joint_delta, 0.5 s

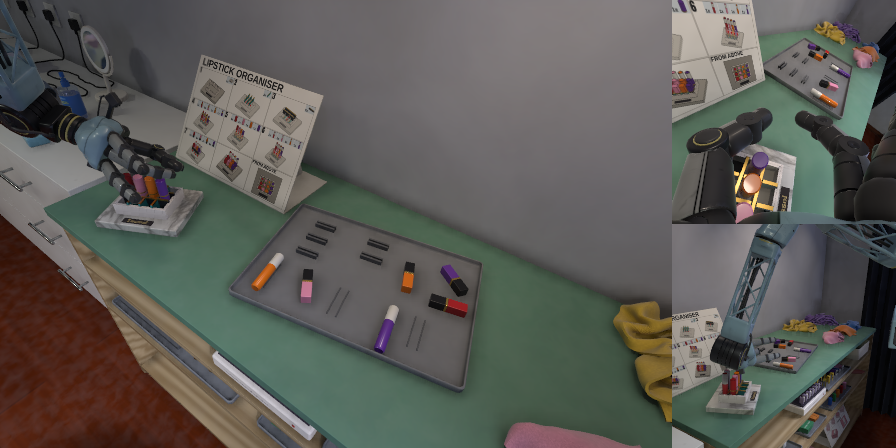R joints -31 62 10 99 106 -81 55, 670 178 141, 37 -85 -38, -83 -48 28, 27, tips 0 -26 176, 30 125 157, 0 24 178, -30 124 157. Torso joints 643. Camera 224 -422 581, 70 30 -65, 45 -89 8

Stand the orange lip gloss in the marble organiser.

R672400546602514725224501t500499500i500500500m500501500r500500500 T501
